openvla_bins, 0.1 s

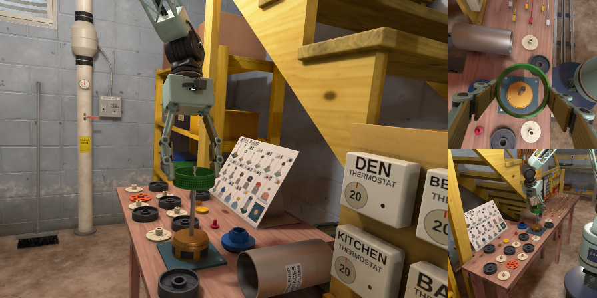R -76 55 707, 9 97 -22, -91 0 -41, 100. Camera 386, 7 -99 -15

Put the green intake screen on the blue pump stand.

127 147 132 128 128 128 135
